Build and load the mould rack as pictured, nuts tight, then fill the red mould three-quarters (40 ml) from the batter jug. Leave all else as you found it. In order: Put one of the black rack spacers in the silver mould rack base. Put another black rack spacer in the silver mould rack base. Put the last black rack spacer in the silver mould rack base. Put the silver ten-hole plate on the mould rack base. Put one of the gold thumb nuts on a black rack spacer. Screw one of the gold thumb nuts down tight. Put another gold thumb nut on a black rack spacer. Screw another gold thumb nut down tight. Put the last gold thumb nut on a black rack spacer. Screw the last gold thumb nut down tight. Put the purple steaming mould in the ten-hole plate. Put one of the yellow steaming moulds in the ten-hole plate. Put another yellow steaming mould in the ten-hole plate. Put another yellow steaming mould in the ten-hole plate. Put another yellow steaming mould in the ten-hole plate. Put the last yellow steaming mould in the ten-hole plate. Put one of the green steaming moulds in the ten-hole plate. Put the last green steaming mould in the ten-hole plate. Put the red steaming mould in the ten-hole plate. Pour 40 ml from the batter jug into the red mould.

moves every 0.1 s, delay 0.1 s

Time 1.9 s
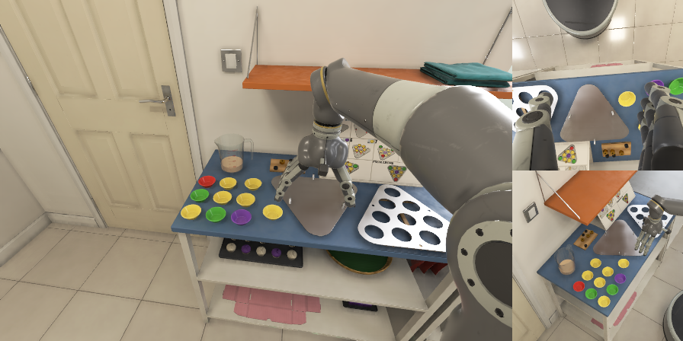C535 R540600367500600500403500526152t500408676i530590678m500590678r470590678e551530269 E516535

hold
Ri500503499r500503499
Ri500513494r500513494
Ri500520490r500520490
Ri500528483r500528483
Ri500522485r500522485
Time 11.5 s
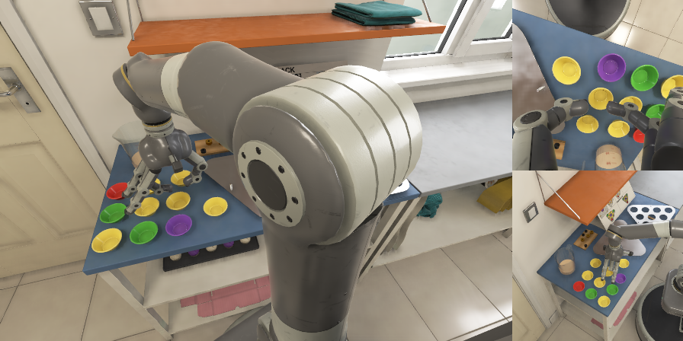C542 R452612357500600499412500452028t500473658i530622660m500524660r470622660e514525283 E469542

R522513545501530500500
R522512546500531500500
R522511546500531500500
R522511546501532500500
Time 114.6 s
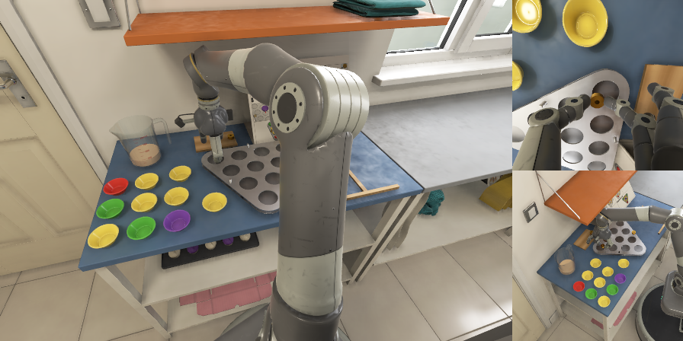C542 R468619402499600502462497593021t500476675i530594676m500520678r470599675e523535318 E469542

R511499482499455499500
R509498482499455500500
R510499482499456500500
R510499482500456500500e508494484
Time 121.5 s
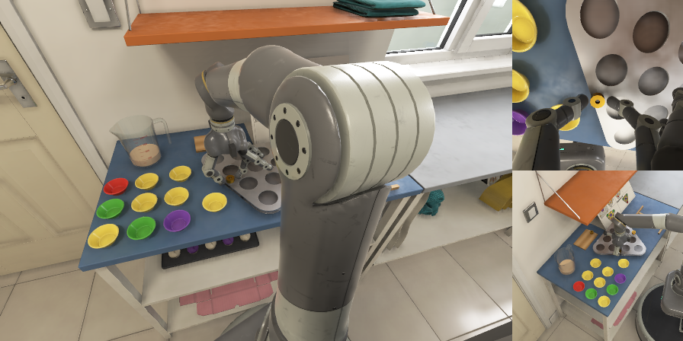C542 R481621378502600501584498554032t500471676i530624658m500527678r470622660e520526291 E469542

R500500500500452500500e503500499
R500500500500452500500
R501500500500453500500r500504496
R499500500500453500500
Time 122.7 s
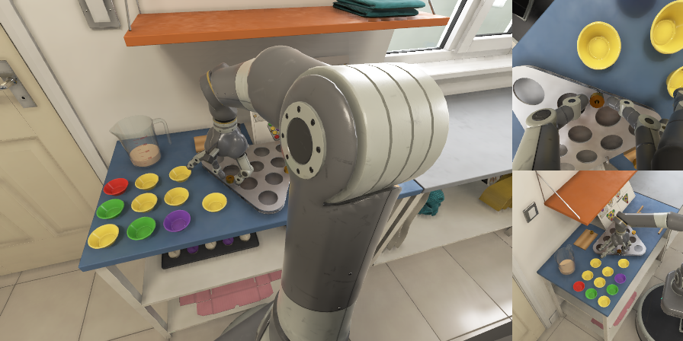C542 R481622378498600501403498526032t500471676i530624657m500527678r470622660e523526291 E469542

R500500500500453500500t500501500m500498500r500503497
R500500500500467500500t500504500m500495500
R500501500500487500500
Rt500504500m500495500
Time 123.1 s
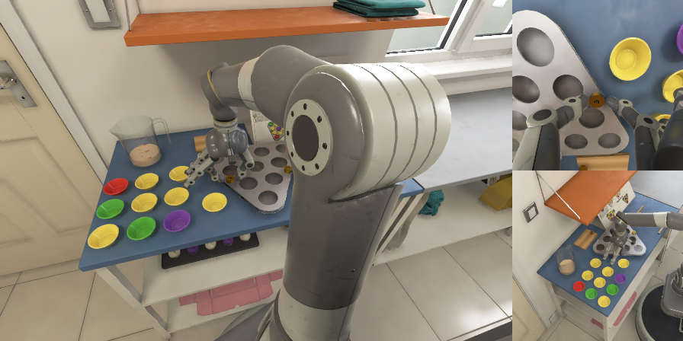C542 R481622377498600500403498478028t500473676i530624657m500524678r470621660e524526292 E469542

Rt500501500m500499500
R500500500500515500500t500503499i500498502m500495498r500502498
R500500500500535500500t500505498i500495505m500491496r500498501
R500500500499546500500t500506498i500493506m500489496r500494505
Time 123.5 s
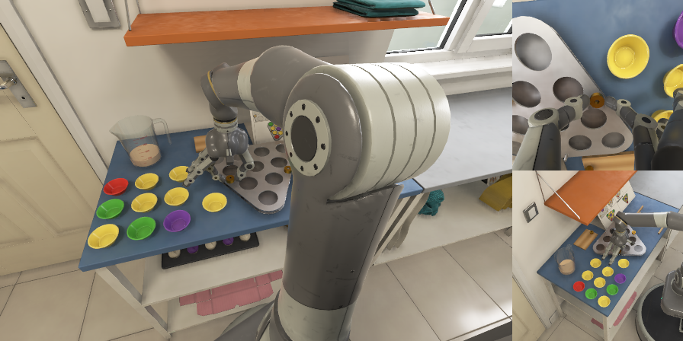C542 R481622378498600500400498494024t500474676i530623658m500521678r470620661e524526292 E469542

R500500500500549500500t500507498i500492506r500493505
R500500500500549500500i500492506r500495504
R500499499500548500500i500492506r500496503
R500500500500548500500i500492505r500494504
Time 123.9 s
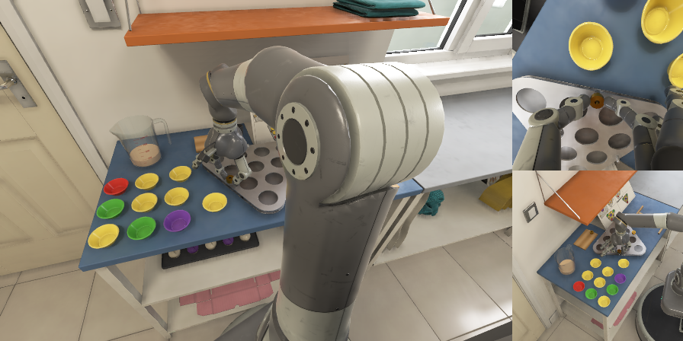C542 R481622378499600501429498570022t500475675i530613666m500521677r470611668e521526290 E469542

R500500500500548500500i500492505r500497502
R500499500500548500500i500492505
R500499500500548500500i500492505r500498501
R500500500501548500500i500492505e501500500
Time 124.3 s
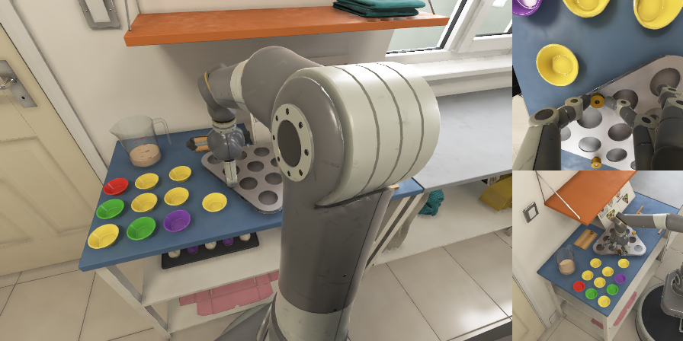C542 R481622378500600502485498599022t500475675i530605671m500521677r470608670e521526290 E469542

R500500500501548500500
R500499500500548501500i500496502r500497502
R500499500500548501500
R500500499500548500500
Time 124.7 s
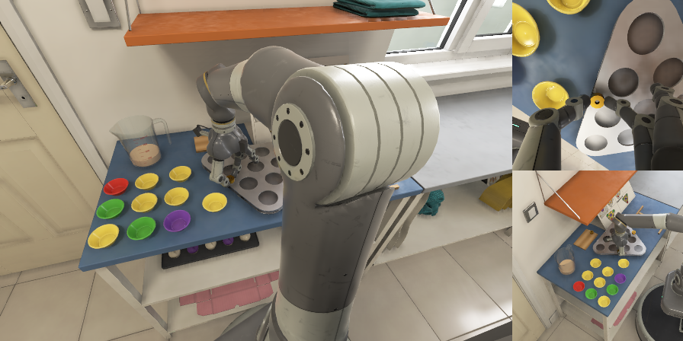C542 R481622378501600501564498577022t500475675i530597676m500521677r470604673e521526290 E469542

R500500499500548500500
R500499500500548500500i500499500r500501499
R500499500500548500500
R500500500500548500500
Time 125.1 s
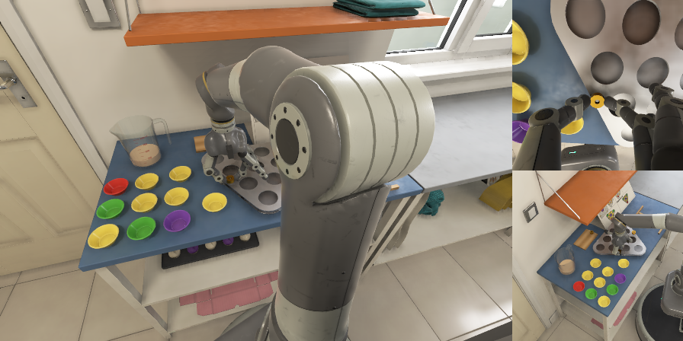C542 R482622377502600500599498514022t500476675i530596676m500521677r470604673e520526291 E469542

R500499500500548500500i500499500r500498501
R500499500500548500500
R500500500500548500500
R499499499500549500500r500497501e502501501
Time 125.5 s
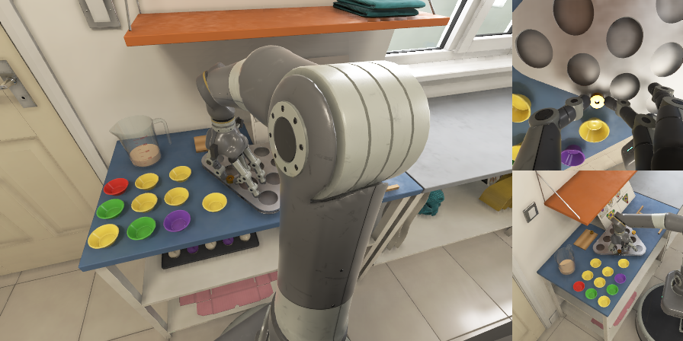C542 R481622377501600499582498443022t500476675i530595676m500521677r470602673e520526292 E469542

R500499500500548500500
R500499500500548500500
R499499500500537500500t500503499m500495499
R500499500500517500500t500501500m500501500r500502500
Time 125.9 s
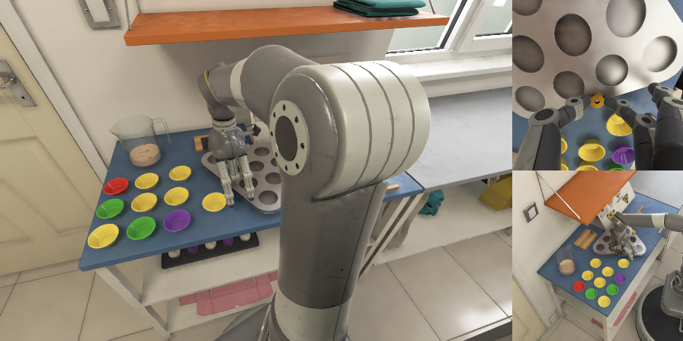C542 R481622377500600498529498404022t500475675i530595676m500521678r470600674e520526292 E469542

Rt500498500m500501500
R500499500500500500500t500497500m500503500
Rt500497500r500499500
hold
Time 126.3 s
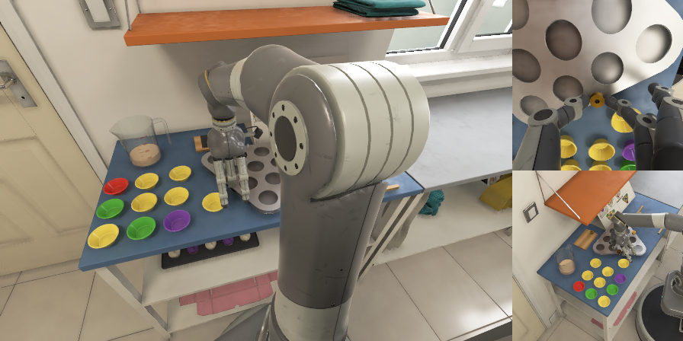C542 R481622377500600498525498403027t500473676i530595676m500523678r470602674e520526292 E469542

Ri500512494m500502500r500508494
R500500500500489500500i500520489m500502500r500514491
R500500500500469500500t500499500i500520488m500502500r500516489
R500500500500456500500i500516489r500515489
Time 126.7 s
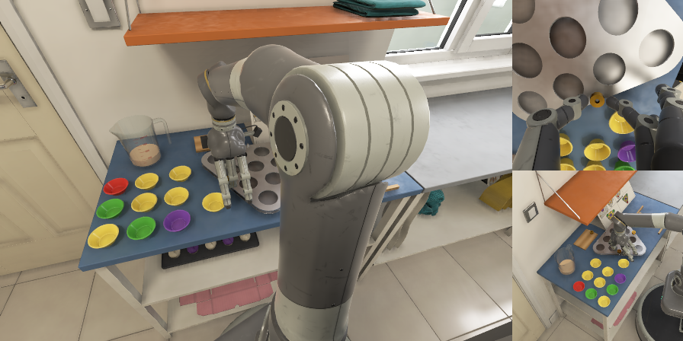C542 R481622377501600498546498411031t500472676i530612667m500526678r470613666e520526292 E469542

R500500500500452500500i500511491m500501500r500511491
R500500500500452500500i500508493
R500500500500452500500i500505496r500504497
R500500500500452500500
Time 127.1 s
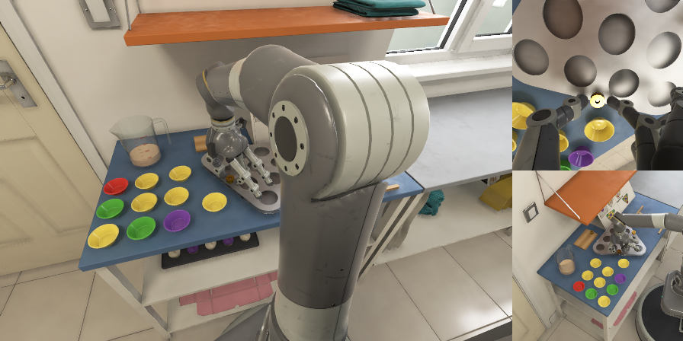C542 R481622377502600499590498457032t500471676i530622659m500527678r470623658e520526292 E469542

R500500500500452500500i500501499e503499498
R500500500500452500500
R501500500500452500500
R500500500500452500500
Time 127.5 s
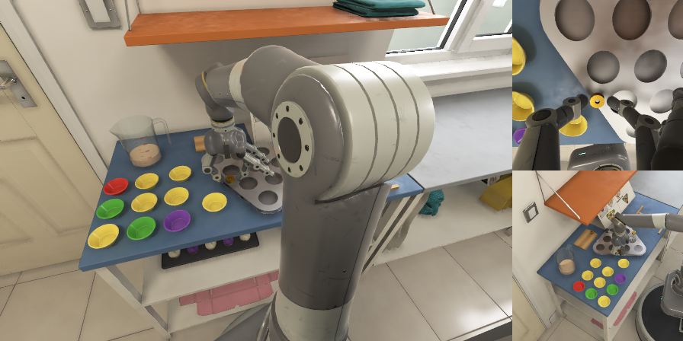C542 R481622378502600500596498529032t500471676i530624657m500527678r470625657e521526292 E469542

R500499500500452500500
R500500500500452500500
R500500500500452500500
R500500500500452500500
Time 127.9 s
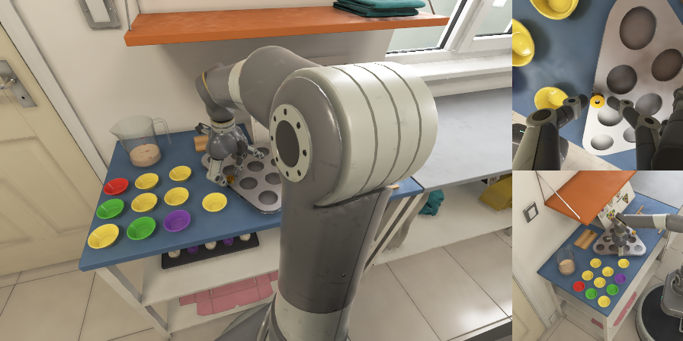C542 R481622378501600502542498591032t500471676i530624657m500527678r470625657e520526290 E469542

R500500500500453500500
R500500500500453500500e504500501
R500500500500452500500
R501500500500452500500
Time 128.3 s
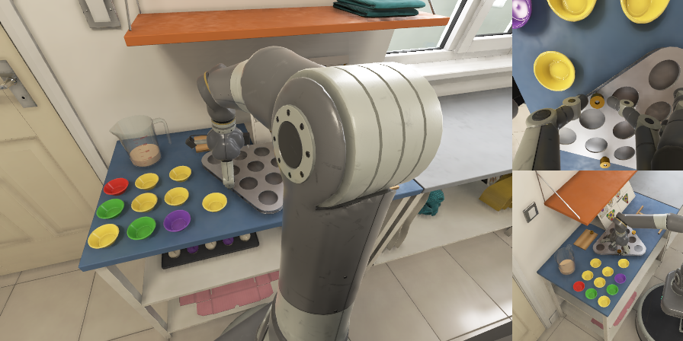C542 R481622378500600502479497598032t500471676i530624657m500527678r470625657e521526290 E469542

R499499499500452500500
R500499500500452500500
R500500500500452499500
R500500500500452499500
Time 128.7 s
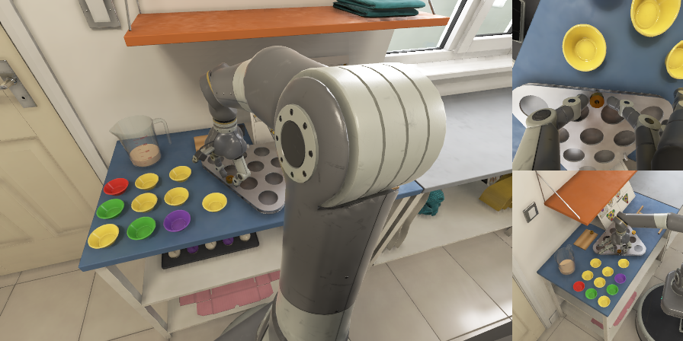C542 R481622377498600501414498550032t500471676i530624657m500527678r470625657e522526290 E469542

R500500500500452500500e507501506
R500500500500452500500
R501500500500460500500t500505500m500495500
R499501499500479500500
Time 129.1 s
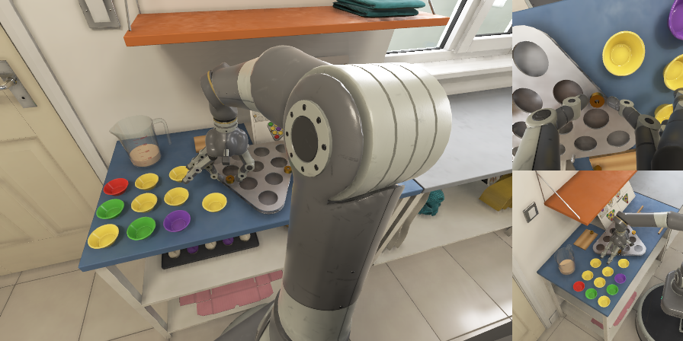C542 R481622377498600500402498483031t500472676i530624657m500526678r470625657e524526292 E469542

R500501500m500495500
Rt500501500m500499500
R500500500500509500500t500503499i500497503m500495498r500498501
R500500500500527500500t500506498i500494505m500491497r500494505
